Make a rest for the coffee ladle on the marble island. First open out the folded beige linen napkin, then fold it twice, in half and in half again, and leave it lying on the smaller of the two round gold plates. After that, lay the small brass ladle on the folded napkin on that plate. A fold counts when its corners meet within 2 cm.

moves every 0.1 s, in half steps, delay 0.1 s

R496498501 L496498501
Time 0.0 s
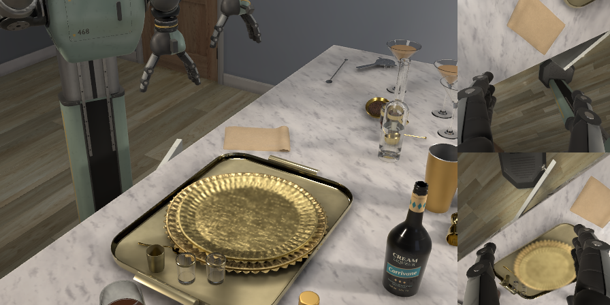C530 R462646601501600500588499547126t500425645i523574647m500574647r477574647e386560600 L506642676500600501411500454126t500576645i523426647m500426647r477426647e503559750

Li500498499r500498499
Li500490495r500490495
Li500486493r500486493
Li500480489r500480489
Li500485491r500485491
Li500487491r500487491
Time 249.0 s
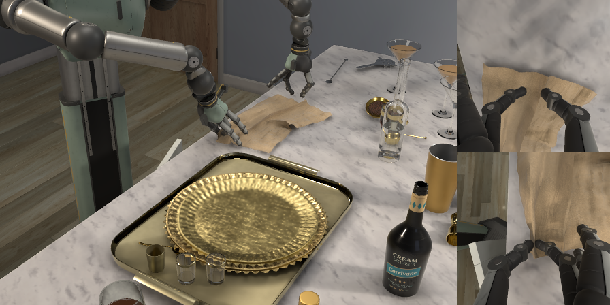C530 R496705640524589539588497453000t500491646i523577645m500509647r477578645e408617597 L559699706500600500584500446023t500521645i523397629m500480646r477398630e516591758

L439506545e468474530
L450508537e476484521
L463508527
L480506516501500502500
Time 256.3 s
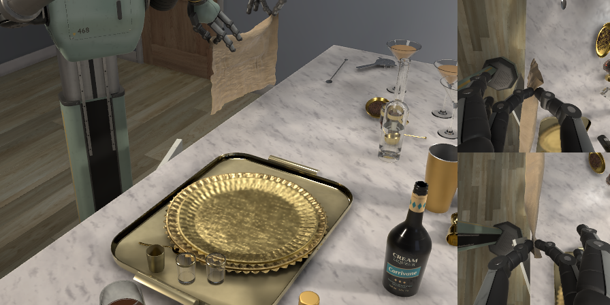C530 R490631647524590537588496453000t500491646i523577645m500509648r477578645e400574600 L538632721504600497584495446000t500510645i523423645m500494646r477422645e476556770

hold
hold
R506512495499500498500 L507510492
R519528488498500494500 L519526485
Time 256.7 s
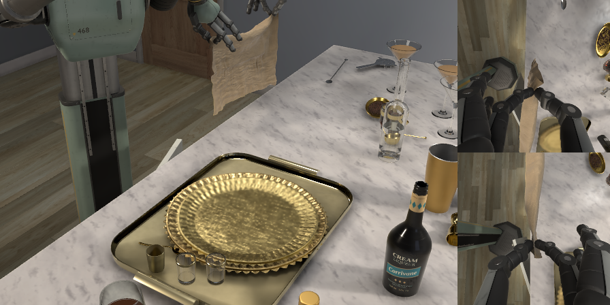C530 R491632647524590537588496453000t500491646i523577645m500509648r477578645e400575600 L538632721504600497584495446000t500510645i523423645m500494646r477422645e477556770

R534546478497500490500 L531546475
R543558474496500485500 L541560468
R546566471495498484500e511538491 L547566466
R546568468492498481500t500514493m500479490e512540493 L548566464
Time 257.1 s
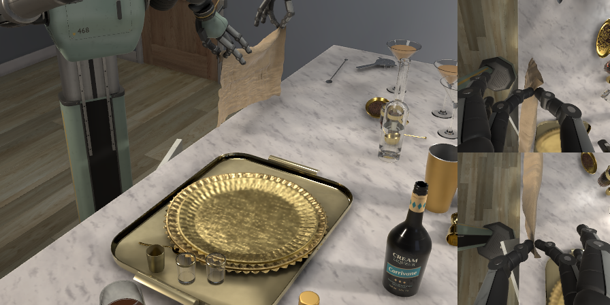C530 R500644641532588535588486454000t500491646i523577645m500509648r477578645e403582598 L548645714504600498584495446000t500510645i523423645m500494646r477422645e490561766

R546568468493500478500e510544490 L547566466
R545568470493500478500t500517492m500476488 L546566468
R546566468493500478500t500519490m500473485 L548564467499500498500
R546568468493500478500t500521489m500470483 L548564467
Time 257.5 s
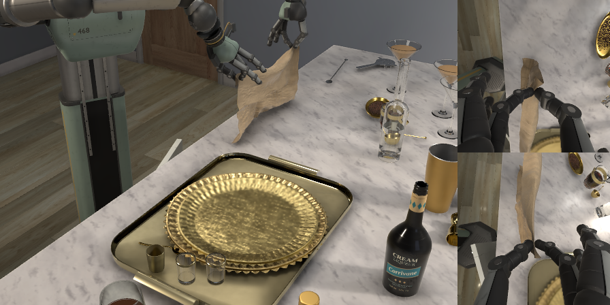C530 R511659634545584530585470456000t500491646i523577645m500509648r477578645e405593596 L559660707504600497584495446000t500510645i523423645m500493646r477422645e504568759

R546570468491500476500t500523487m500468480 L548566467
R546568468490500477500t500525486m500465478 L548566467
R548564467490500477500 L550562466
R546556468491500479500 L548554467
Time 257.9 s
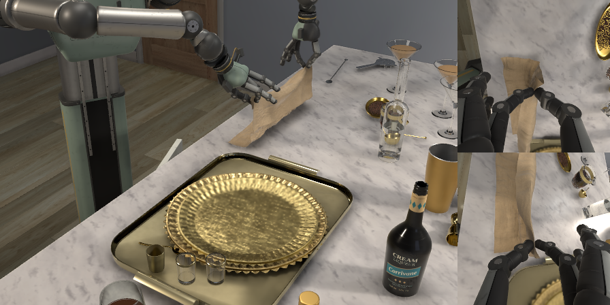C530 R523674626558577525579454459000t500491646i523577645m500509647r477578645e407605596 L570674699504600497584495446000t500510645i523423645m500493646r477422645e516579751

R537540476492500481500e513536510 L537540473
R525524483493500485500 L526524482
R511508491 L512508493
Rt500519490m500472485r500499500
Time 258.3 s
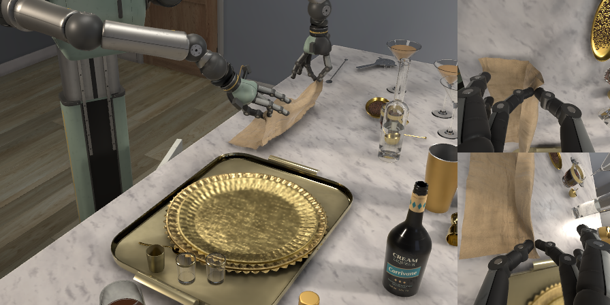C530 R530681622566572522574444462000t500491646i523577645m500509647r477578645e408611597 L578681695504600497584495446000t500510645i523423645m500493646r477422645e522586745

Rt500513494i500499500m500481491
hold
hold
Ri500501500r500501500 L496498501
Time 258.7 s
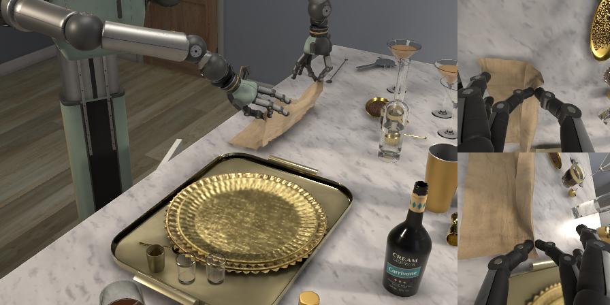C530 R530680622566572522574444461000t500491646i523576645m500509648r477576646e408611597 L577681695504600497584495446000t500510645i523423645m500493646r477422645e522586746

hold
R498498501
hold
hold
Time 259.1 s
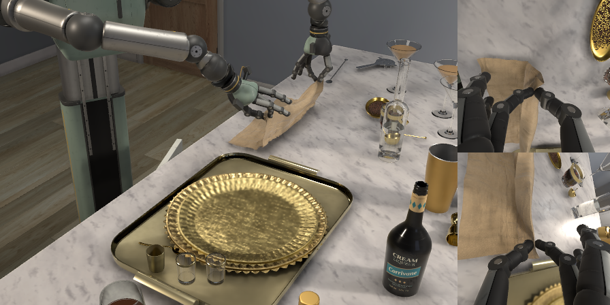C530 R530681622566572522574444461000t500491646i523578645m500509648r477577645e409611598 L577681695504600497584495446000t500510645i523423645m500493646r477422645e522586746

hold
R485500504502500506500 L483500511501498502500
R473502511504502512500 L467502526
R461504518506502518500 L452506536501496504500
R453508522509502521500 L444510542502494506500
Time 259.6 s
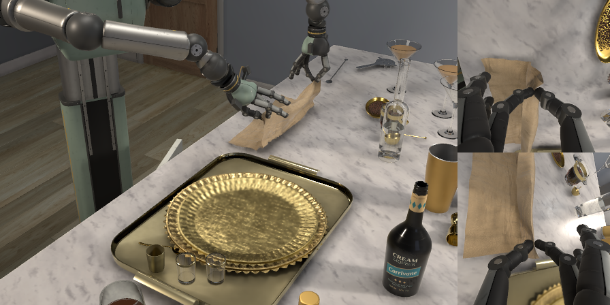C530 R527682623562575523577450460000t500491646i523578645m500509648r477577645e408609597 L573682698503600498585496447000t500510645i523423645m500493646r477422645e519582749

R459508519508502519500 L452510536504496505500
R471506512506500513500 L465508523502498503500
R485504507503500508500 L480504510
hold
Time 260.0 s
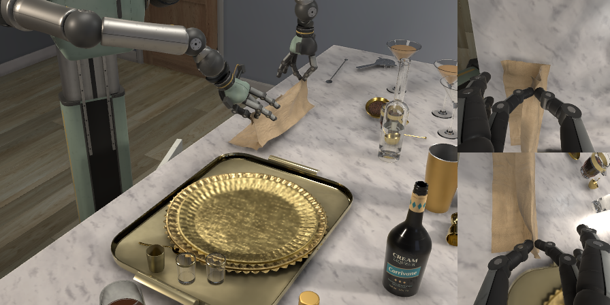C530 R520683627552581526582462457000t500491646i523577645m500509648r477577645e408609597 L564684705500600500586500449000t500510645i523423645m500493646r477422645e516579752

L497498502
hold
hold
hold
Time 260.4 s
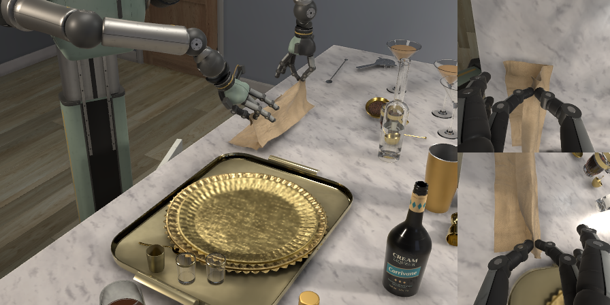C530 R520684627552581527582462456000t500491646i523577645m500509648r477577645e408609597 L564684705500600500586500449000t500510645i523423645m500493646r477422645e516579753

R496498501 L497496500
R496498501
L498498501
L498498501
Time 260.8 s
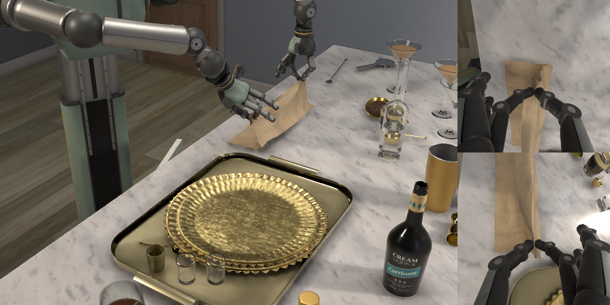C530 R520684627552581527582462456000t500491646i523577645m500509648r477577645e408609597 L564684705500600500586500449000t500510645i523423645m500493646r477422645e516579752

hold
hold
R489508506502498503500 L485508507500498500500
R483520511505498509500 L474520513500496500500
R474536515506500513500 L462534520500496500500
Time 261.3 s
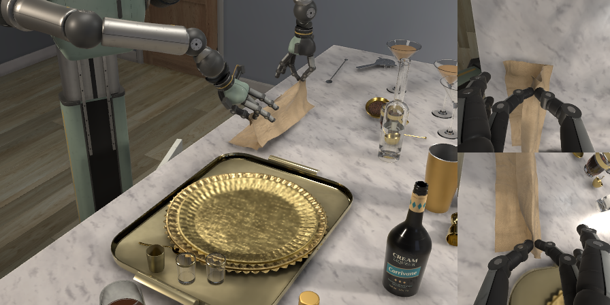C530 R519685627550582528583465456000t500491646i523577645m500509648r477577645e409610598 L563686705499600500587500450000t500510645i523423645m500493646r477422645e515579753

R466546519508500517500 L454544526500494500500
R466548519508500517500e512520516 L456546525
R471546518508500514500e515518516 L459544522502496499500
R477540513507500512500 L465542517502496499500
